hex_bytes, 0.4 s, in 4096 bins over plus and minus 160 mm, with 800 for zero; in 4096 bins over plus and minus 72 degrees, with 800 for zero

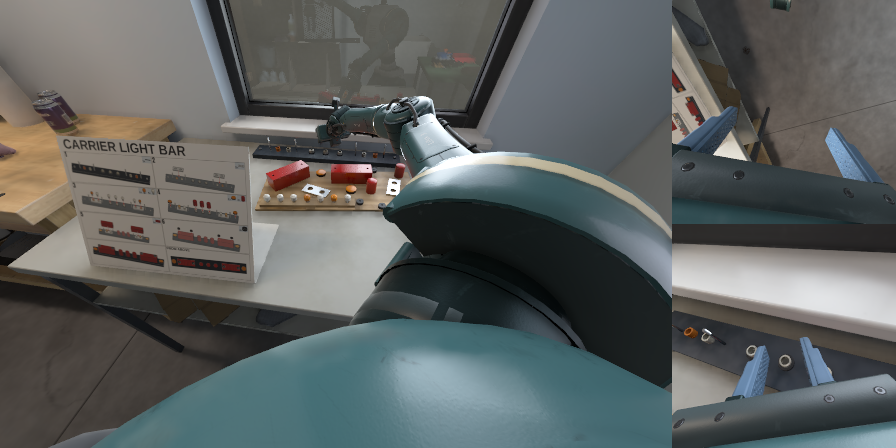R -34 394 833, -26 64 73, 94 -1 35, 40. L -498 188 20, 0 100 0, -62 0 -78, 110. Base. Head -52 46. Camera 473, 0 72 70, 100 0 0

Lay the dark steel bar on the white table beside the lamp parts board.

7E5809832800800800A3D800800800800800800000800800800800800
